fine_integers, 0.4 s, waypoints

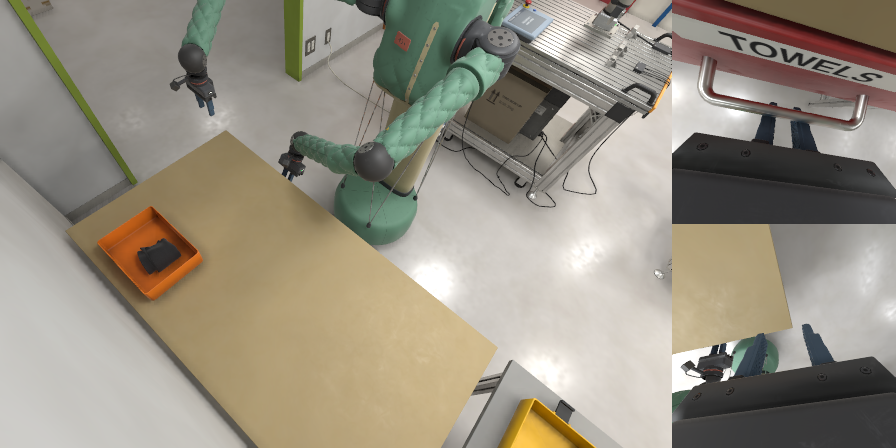R 710 -503 963, 0 0 -100, 0 -100 0, 50. L 597 -201 680, 46 0 -89, 1 -100 1, 21. Base. Camera 1229 491 1924, -44 -27 -86, -66 74 10
70998,-50339,96272,-31404,4,34,5013,59694,-20106,68047,30438,218,7474,2069,0,0,0

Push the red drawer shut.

71004,-50328,96267,-31402,4,35,5013,60537,-20083,68192,30465,58,7519,2046,-4,4,-1
